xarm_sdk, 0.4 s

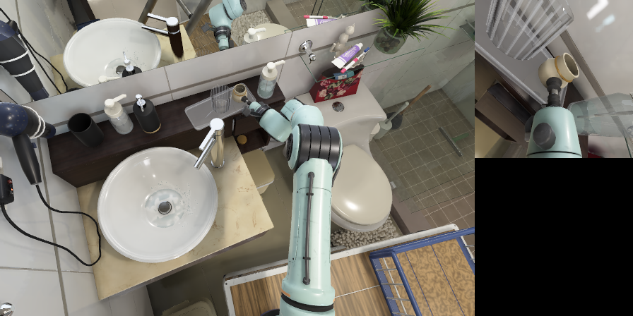R 163 -829 190, 41 -88 -25, -33 -40 85, 40. Camera 375 -238 1070, -14 -37 -92, -97 23 5
arm.set_servo_cartesian([163.5, -829.1, 190.1, 106.4, -27.2, 17.5])
arm.set_gripper_position(850)

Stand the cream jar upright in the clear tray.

arm.set_servo_cartesian([161.8, -825.2, 192.2, 106.3, -27.2, 17.6])
